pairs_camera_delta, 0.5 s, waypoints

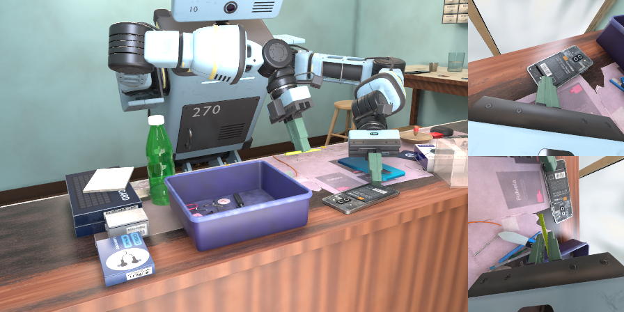R 150 -20 887, 30 95 -8, 40 -20 -90, 9. L 315 50 897, -12 82 -55, -98 0 21, 0. Camera 366, -4 -95 -31

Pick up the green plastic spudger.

R: position x=-57 y=+0 z=+58 rotation rx=+16.9 ry=+27.3 rz=+6.1 grip=-9 | L: position x=+3 y=+24 z=+10 rotation rx=+3.3 ry=-0.4 rz=-0.4 grip=+1
